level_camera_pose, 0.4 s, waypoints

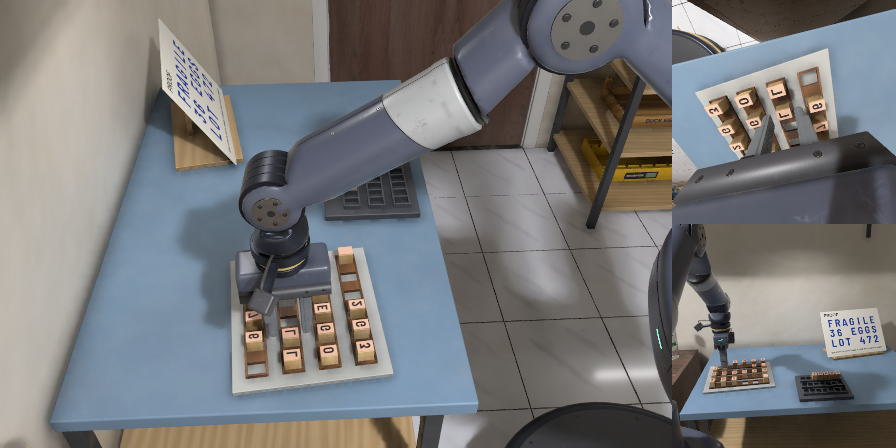R -69 644 525, 1 100 0, -99 1 -13, 32. Camera 698, -1 67 75, 100 1 0
R483661381501600500401501487032

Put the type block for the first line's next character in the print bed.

R483665381
